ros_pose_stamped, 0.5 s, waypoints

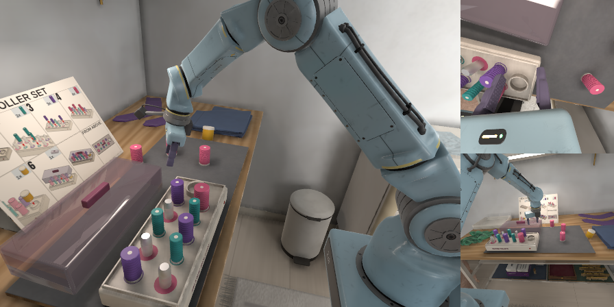R 627 -190 154, 21 9 -97, 42 -91 0, 55. Base. Camera 364 413 523, 13 -86 -50, -98 -19 7
pose: {position: {x: 0.6271, y: -0.1904, z: 0.1541}, orientation: {x: -0.970, y: -0.213, z: -0.113, w: 0.023}}
gripper: {position: 0.0555}
base: {forward: 0.0000, left: 0.0000, turn_left: 0.000}

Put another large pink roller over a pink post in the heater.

pose: {position: {x: 0.7775, y: -0.3105, z: 0.1312}, orientation: {x: -0.958, y: -0.022, z: -0.285, w: 0.008}}
